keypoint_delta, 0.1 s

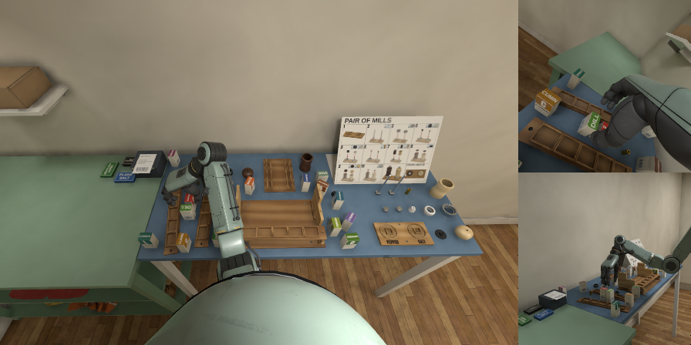R -273 709 454, -5 100 0, -100 -5 1, 64, tips 20 14 149, 30 98 150, 8 98 150, -13 48 80. Base. Head 5 50. Camera 837, 0 77 64, 100 0 0

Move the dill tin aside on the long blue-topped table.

R490518503502501506493499494t500500500i500500500m500500499r500500500 B500500500
